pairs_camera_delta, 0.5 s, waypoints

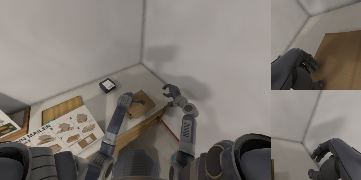R 221 9 686, -33 5 94, 6 -100 7, 24, tips 15 27 124, 24 66 126, 6 66 125, -10 40 66, -21 39 59. L -36 97 728, 0 58 81, -7 81 -58, 27, tips 15 -24 125, 21 -66 126, 4 -66 125, -13 -66 121, -28 -69 109. Base. Camera 726, 0 -64 -77

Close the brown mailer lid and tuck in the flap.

R: position x=-12 y=+9 z=-50 rotation rx=+8.3 ry=+7.0 rz=-15.4 thumb thumb_x=+0 thumb_y=+0 thumb_z=+0 index index_x=+0 index_y=+0 index_z=+0 middle middle_x=+0 middle_y=+0 middle_z=+0 ring ring_x=+0 ring_y=+0 ring_z=-1 little little_x=+0 little_y=+0 little_z=+0 | L: position x=-21 y=-64 z=+1 rotation rx=-0.4 ry=+12.9 rz=+14.7 grip=-3 thumb thumb_x=+0 thumb_y=-3 thumb_z=-1 index index_x=-1 index_y=+1 index_z=+0 middle middle_x=+0 middle_y=+1 middle_z=-1 little little_x=+0 little_y=+0 little_z=+0 | base forward=+0 left=+0 turn_left=+0.0
